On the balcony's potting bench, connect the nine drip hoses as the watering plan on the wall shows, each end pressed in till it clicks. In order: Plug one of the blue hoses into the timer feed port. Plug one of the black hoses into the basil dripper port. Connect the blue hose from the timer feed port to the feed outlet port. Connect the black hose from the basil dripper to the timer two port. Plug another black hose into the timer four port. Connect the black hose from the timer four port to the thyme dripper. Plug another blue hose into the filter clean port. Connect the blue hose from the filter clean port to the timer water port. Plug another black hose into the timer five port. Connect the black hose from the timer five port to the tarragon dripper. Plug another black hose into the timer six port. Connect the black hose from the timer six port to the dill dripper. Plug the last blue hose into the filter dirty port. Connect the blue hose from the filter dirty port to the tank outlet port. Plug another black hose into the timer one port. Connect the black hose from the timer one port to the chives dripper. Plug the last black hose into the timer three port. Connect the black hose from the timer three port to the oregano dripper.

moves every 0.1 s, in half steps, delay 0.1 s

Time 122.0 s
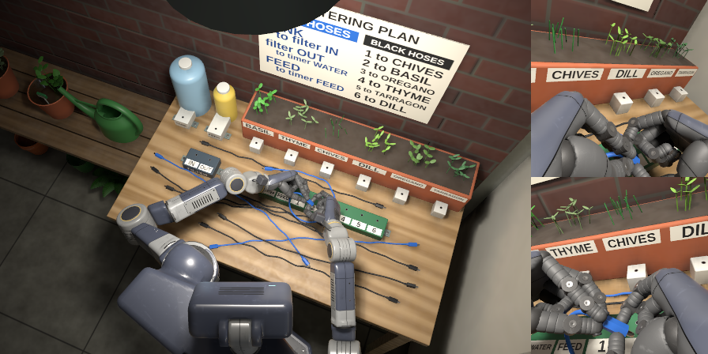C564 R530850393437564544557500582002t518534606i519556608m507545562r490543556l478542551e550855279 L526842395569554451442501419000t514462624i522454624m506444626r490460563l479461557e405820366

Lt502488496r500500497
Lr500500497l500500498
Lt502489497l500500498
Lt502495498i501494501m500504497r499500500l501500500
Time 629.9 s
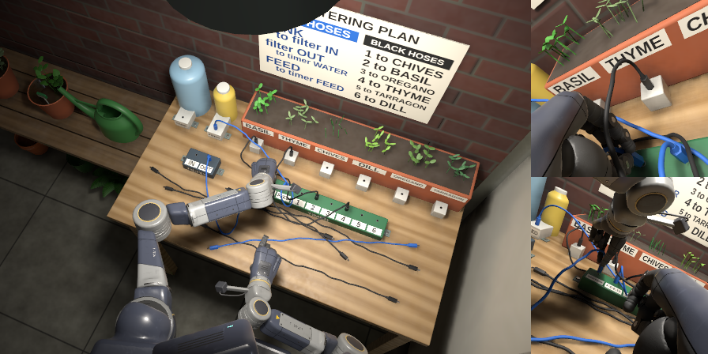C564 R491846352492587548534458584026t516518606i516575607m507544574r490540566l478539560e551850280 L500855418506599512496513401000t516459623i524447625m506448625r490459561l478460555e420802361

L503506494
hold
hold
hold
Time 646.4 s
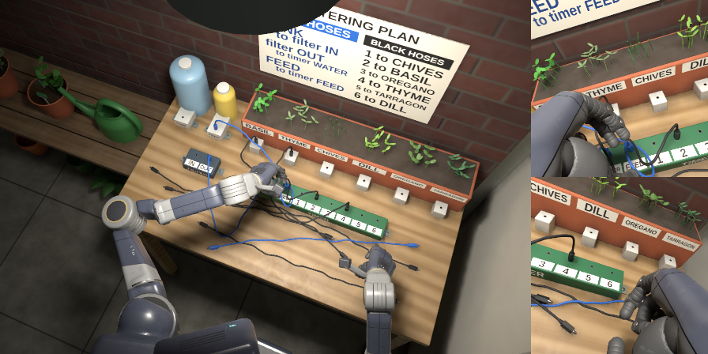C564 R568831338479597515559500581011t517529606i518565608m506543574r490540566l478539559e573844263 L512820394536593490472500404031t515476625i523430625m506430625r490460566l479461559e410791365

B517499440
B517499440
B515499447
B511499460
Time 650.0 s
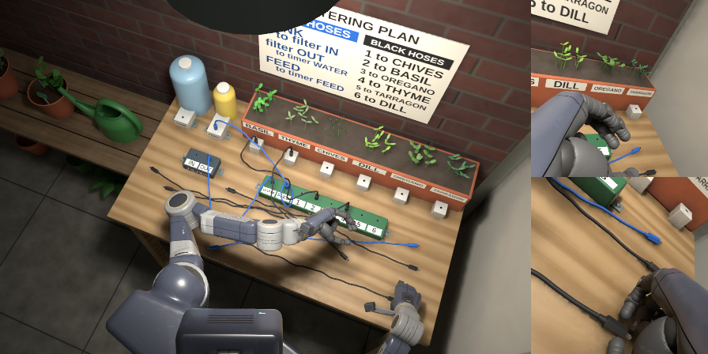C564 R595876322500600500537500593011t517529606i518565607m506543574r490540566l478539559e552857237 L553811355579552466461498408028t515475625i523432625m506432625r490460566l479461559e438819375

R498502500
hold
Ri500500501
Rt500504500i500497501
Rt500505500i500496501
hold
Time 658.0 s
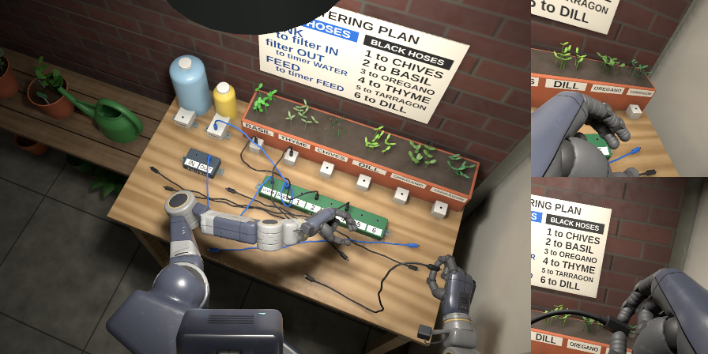C564 R598790328474566570543443570001t517535606i518557608m506545563r490543556l478542551e585837234 L553811355579552466461498408028t515475625i523432625m506432625r490460566l479461559e438819375

R491556519481490521500
R491556519481490519500
R489556519481488519500
R489556519481488519500e503498507
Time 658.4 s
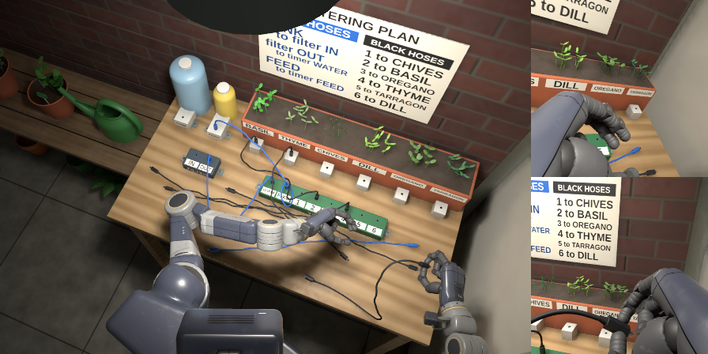C564 R597801332460570559545460580001t517535606i518557608m506545563r490543556l478542551e585837236 L553811355579552466461498408028t515475625i523432625m506432625r490460566l479461559e438819375

R489558519481490519500e503498507
R491558517483490518500e500500510
R491558517483490518500 L503498496
R489558519481490519500t502506498i501493496r500501500 L526494488
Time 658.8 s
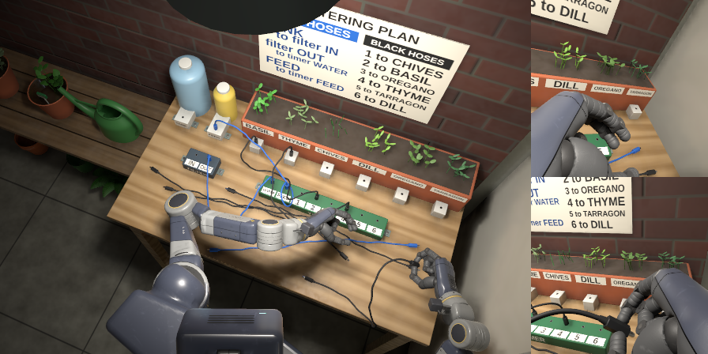C564 R594815335444570544542478588001t517535606i518557608m506545563r490543556l478542551e585837238 L553811355579552466461498408028t515475625i523432625m506432625r490460566l479461559e438819375

R489556519481490519500 L556490476e571484515
R492550515485492516500 L578488467500502500500e593478512
R494538511488494512500 L585490462e601480501
R495520505493496507500 L576502463e586490493
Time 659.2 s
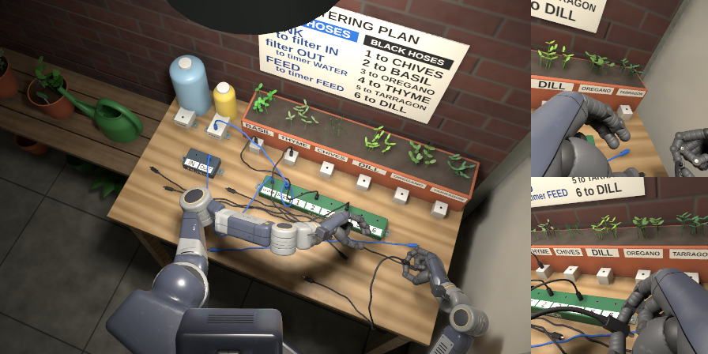C564 R592827339432567530537496593001t518535606i519557607m506545563r490543556l478542551e585837242 L564809350578552465461498408028t515475625i523432625m506432625r490460566l479461559e451816377

R496504499 L563514469e567500486
L548524477e547508485
L537530483e533512485
L530530486e524514486
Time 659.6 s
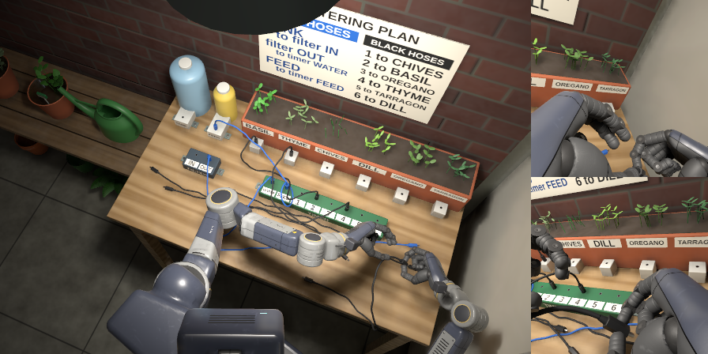C564 R591830339429565527536500593002t518535606i519557607m506545563r490543556l478542551e585837243 L579812344578552465460498408028t515475625i523432625m506432625r490460566l479461559e467815375

L526526488e520512487
L515514492e513506492
L503504496e504500499
hold
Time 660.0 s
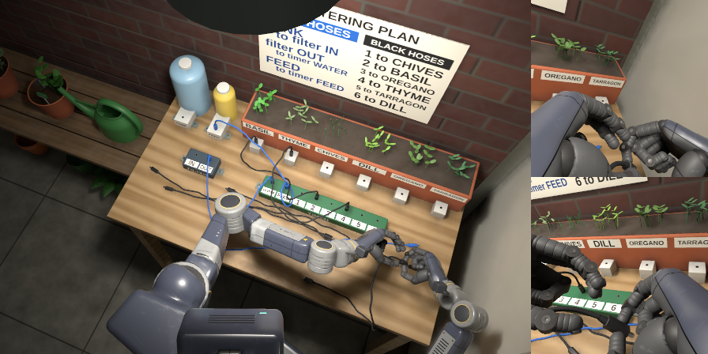C564 R591830339429565527536500593002t518535606i519557607m506545563r490543556l478542551e585837243 L586817342578552465460498408028t515475625i523432625m506432625r490460566l479461559e472817373

hold
hold
hold
hold
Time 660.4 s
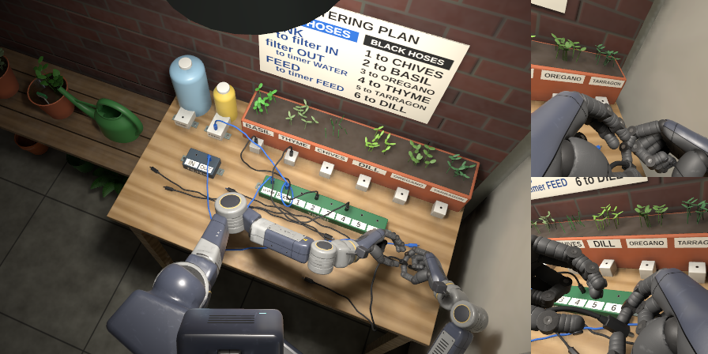C564 R591830339429565527536500593002t518535606i519557607m506545563r490543556l478542551e585837243 L585818342578552465461498408028t515475625i523432625m506432625r490460566l479461559e472817373

L496496501
hold
hold
hold
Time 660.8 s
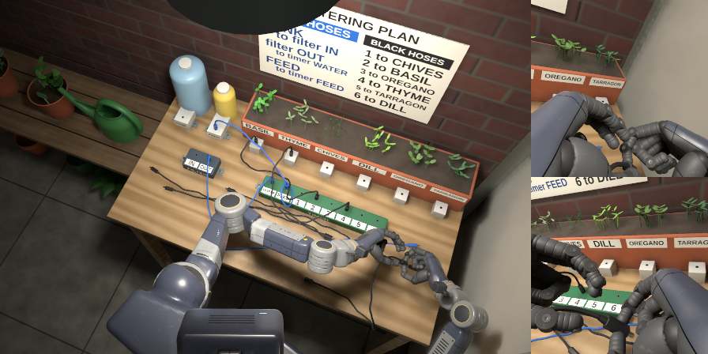C564 R591830339429565527536500593002t518535606i519557607m506545563r490543556l478542551e585837243 L585817342578552465461498408028t515475625i523432625m506432625r490460566l479461559e472817373

hold
L498500498t500499500m500501500
L501506496502498502500t500498499
L503514494505496507500t500495499i500501500m500502499r500500498l500500499
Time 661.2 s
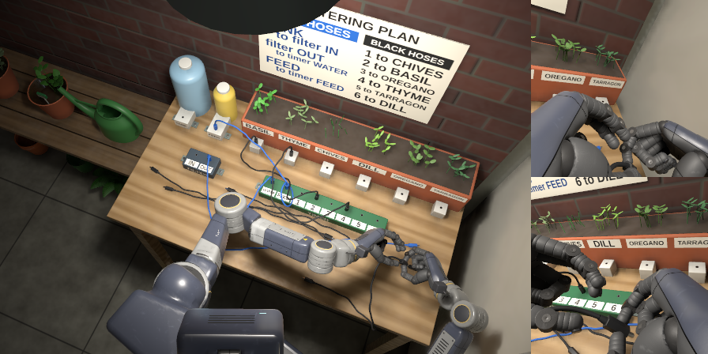C564 R591830339429565527536500593002t518535606i519557607m506545563r490543556l478542551e585837243 L585817342578552465461498408028t515475625i523432625m506432625r490460566l479461559e472817373

L505516493507496507500t500499500i500499500m501500500r500500501l500500501
L505516493509496507500t500497500i500501500m500502500r500500499l500500499
L505516493509498507500r500499498l501500498
L505514495507498507500t500497500i500502500r500500497
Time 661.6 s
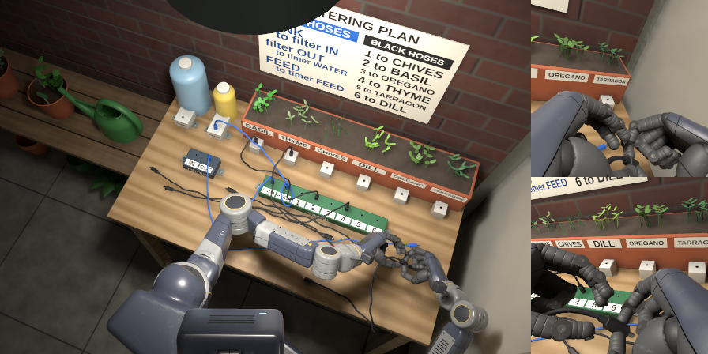C564 R591830339429565527536500593002t518535606i519557607m506545563r490543556l478542551e585837243 L587821341576558470463501407025t515472624i523431625m506433625r490460566l478461559e476816372

L501508496503498505500t500501500i500499500r500500502l500500501
Lt500497500i500501500m500502500r500500501l500500501
Lt500502500i500502500m500501500r500500502l500500502
Lt500498500i500501500
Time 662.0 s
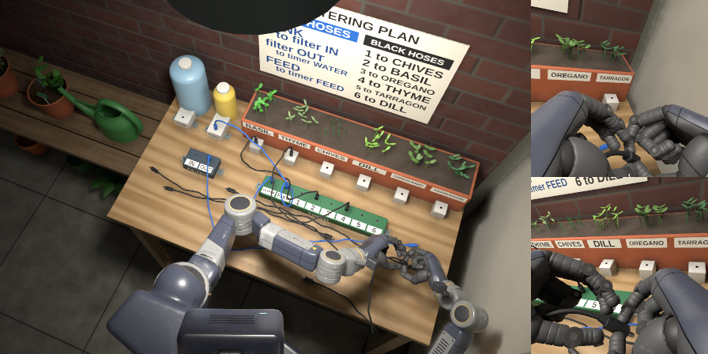C564 R591830339429565527536500593002t518535606i519557607m506545563r490543556l478542551e585837243 L588823340574561473464503407020t515469624i523433625m506436625r490460565l479461558e478815371

Lt500502500i500502500
hold
hold
Lt500497500i500503500m500504500
Lt500496500i500504500
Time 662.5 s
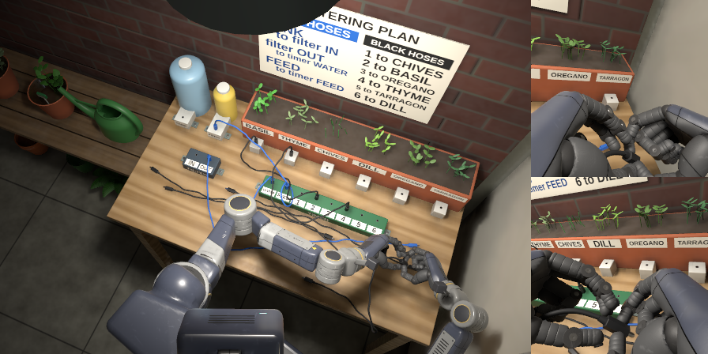C564 R591830339429565527536500593002t518535606i519557607m506545563r490543556l478542551e585837243 L588823340574561473464502407020t515471624i523435625m506436625r490460566l479461559e478815371

Li500504500m500505500
Lt500496500i500504500m500505500
Li500504500m500505500
Lt499497500i500504500m500505500
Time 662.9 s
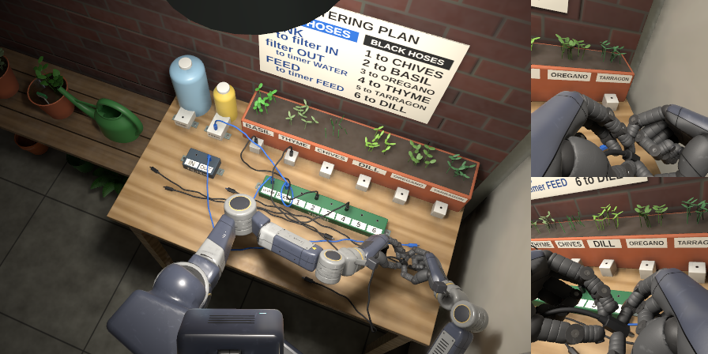C564 R591830339429565527536500593002t518535606i519557607m506545563r490543556l478542551e585837243 L588823340574561473464502407010t516466624i523440625m506442625r490460566l479461559e478815371

Lt499496500i500504500m500505500
Li500505500m500505500
Lt500501500i500499500m500505500
Li500499500m500506500
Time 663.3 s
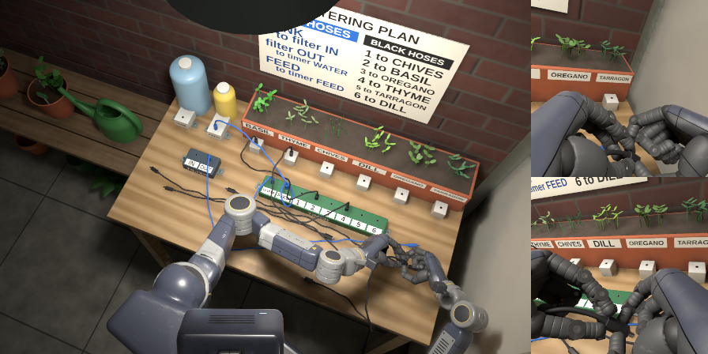C564 R591830339429565527536500593002t518535606i519557607m506545563r490543556l478542551e585837243 L588823340574561473464502407003t515464625i524444626m506447626r490460566l479461559e478815371

Lt500498499i500500499m500504499
Lt500493498i500505499m500502498
Lr500500497l500500498
Lt500494499
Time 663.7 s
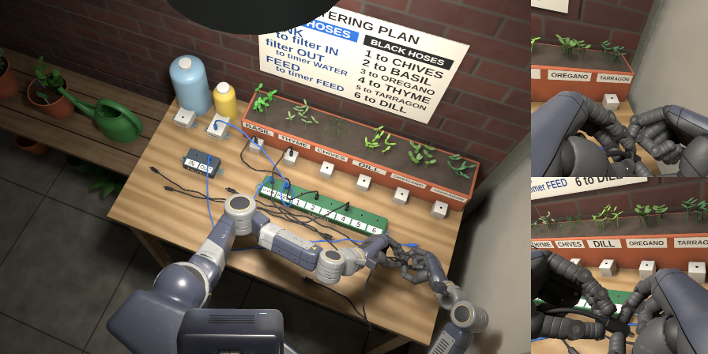C564 R591830339429565527536500593002t517535606i519557607m506545563r490543556l478542551e585837243 L588823340574561473464503407003t515464624i524444625m506450626r490460566l479461559e478815371

Lr500500497l500500497
Lr500499498
Lr500499498l500499498
hold
Lt500495498i499503499m500503499r499500499
